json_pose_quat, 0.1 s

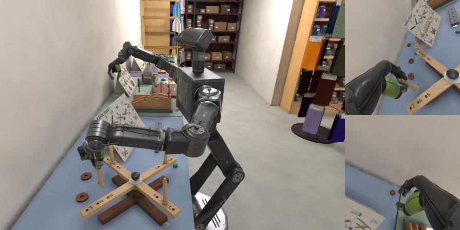R 444 -437 375, 1 0 -100, 90 -43 1, 22, tips 15 28 124, 24 65 125, 7 65 125, -10 40 66, -22 39 60. L 533 347 256, 1 -4 -100, -42 91 -4, 8, tips 15 -36 124, 23 -59 125, 6 -59 125, -10 -43 56, -22 -42 51. Base. Camera 438 1068 772, -23 -88 -42, -97 25 1
{"right": {"position": [0.444, -0.437, 0.375], "rotation": [0.001, 0.845, 0.535, 0.005], "gripper": 0.022, "thumb": [0.015, 0.028, 0.124], "index": [0.024, 0.065, 0.125], "middle": [0.007, 0.065, 0.125], "ring": [-0.010, 0.040, 0.066], "little": [-0.022, 0.039, 0.060]}, "left": {"position": [0.533, 0.347, 0.256], "rotation": [0.002, 0.213, -0.977, 0.022], "gripper": 0.008, "thumb": [0.015, -0.036, 0.124], "index": [0.023, -0.059, 0.125], "middle": [0.006, -0.059, 0.125], "ring": [-0.010, -0.043, 0.056], "little": [-0.022, -0.042, 0.051]}, "base": [0.000, 0.000, 0.000]}

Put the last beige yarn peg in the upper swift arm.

{"right": {"rotation": [0.000, 0.845, 0.535, 0.005], "thumb": [0.014, 0.028, 0.124], "index": [0.024, 0.066, 0.125], "ring": [-0.010, 0.040, 0.065], "little": [-0.021, 0.039, 0.059]}, "left": {"position": [0.553, 0.377, 0.254], "rotation": [0.002, 0.246, -0.969, 0.022], "gripper": 0.000, "thumb": [0.016, -0.045, 0.120], "index": [0.023, -0.054, 0.123], "middle": [0.006, -0.055, 0.123], "ring": [-0.010, -0.044, 0.056], "little": [-0.021, -0.041, 0.051]}}
